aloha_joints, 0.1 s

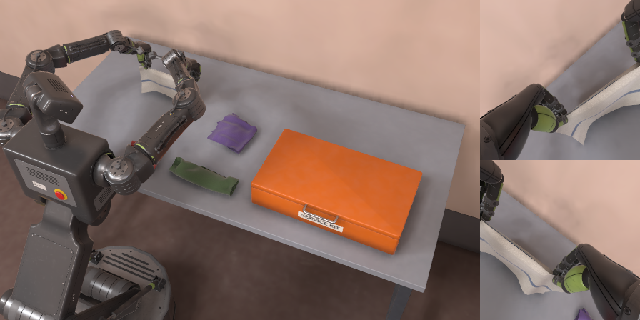R joints 104 16 -109 64 77 -54 56, 684 -74 137, 6 4 -100, 100 2 6, 0, tips 14 38 125, 21 52 126, 5 51 125, -13 47 122, -28 49 109. L joints 99 23 -102 60 80 -51 37, 702 126 135, 7 -5 -100, -99 14 -7, 0, tips 15 -38 125, 21 -52 126, 4 -52 126, -12 -47 122, -28 -49 110. Torso joints 334. Base. Camera -788 -1031 1562, 60 30 -74, 42 -91 -2
[1.729, 0.397, -1.774, 1.053, 1.390, -0.884, 0.648, 0.00, 0.015, -0.038, 0.125, 0.021, -0.052, 0.126, 0.004, -0.052, 0.126, -0.012, -0.047, 0.122, -0.028, -0.049, 0.110, 1.808, 0.282, -1.900, 1.117, 1.336, -0.944, 0.985, 0.00, 0.014, 0.038, 0.125, 0.021, 0.052, 0.126, 0.005, 0.051, 0.125, -0.013, 0.047, 0.122, -0.028, 0.049, 0.109, 0.334, 0.000, 0.000, 0.000]

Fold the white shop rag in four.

[1.785, 0.472, -1.761, 1.173, 1.383, -0.942, 0.689, 0.00, 0.017, -0.060, 0.117, 0.020, -0.039, 0.121, 0.004, -0.045, 0.123, -0.012, -0.047, 0.122, -0.028, -0.049, 0.110, 1.861, 0.297, -1.874, 1.191, 1.345, -1.004, 1.011, 0.00, 0.017, 0.058, 0.117, 0.020, 0.039, 0.121, 0.005, 0.046, 0.123, -0.013, 0.047, 0.122, -0.028, 0.049, 0.109, 0.334, 0.000, 0.000, 0.000]
